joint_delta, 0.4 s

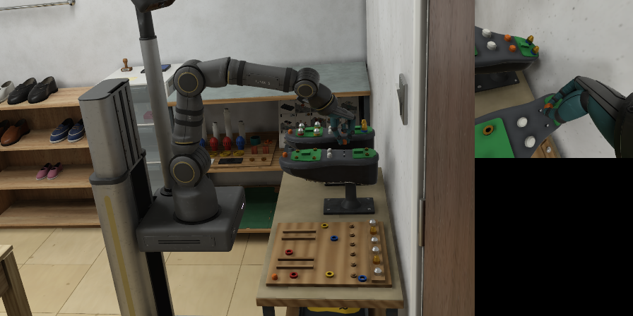R joints 6 2 5 100 21 46 -37, 504 49 207, 0 -1 -100, 91 43 0, 1, tips 13 30 104, 13 50 106, 6 37 53. Torso joints 406. Base. Camera 515 -1448 790, -20 90 -38, 98 17 -11

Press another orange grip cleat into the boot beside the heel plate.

R500501500508504491497499t501513495i502486495m500500500 B500500500
